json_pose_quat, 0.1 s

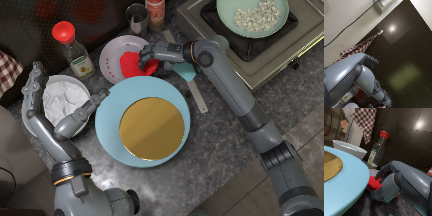R 656 -268 51, 19 47 -86, 79 45 42, 33, tips 17 22 124, 26 71 125, 6 71 125, -15 72 121. L 558 -36 467, 53 -85 -1, -85 -53 -5, 96, tips 17 13 122, 29 -106 124, 6 -107 125, -18 -107 121. Camera 297 -28 977, 24 -20 -95, -62 -79 1
{"right": {"position": [0.656, -0.268, 0.051], "rotation": [0.028, -0.459, -0.850, -0.259], "gripper": 0.033, "thumb": [0.017, 0.022, 0.124], "index": [0.026, 0.071, 0.125], "middle": [0.006, 0.071, 0.125], "ring": [-0.015, 0.072, 0.121]}, "left": {"position": [0.558, -0.036, 0.467], "rotation": [0.324, 0.613, -0.359, 0.624], "gripper": 0.096, "thumb": [0.017, 0.013, 0.122], "index": [0.029, -0.106, 0.124], "middle": [0.006, -0.107, 0.125], "ring": [-0.018, -0.107, 0.121]}}

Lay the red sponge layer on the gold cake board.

{"right": {"position": [0.656, -0.269, 0.052], "rotation": [0.029, -0.460, -0.848, -0.261], "index": [0.025, 0.072, 0.125]}}
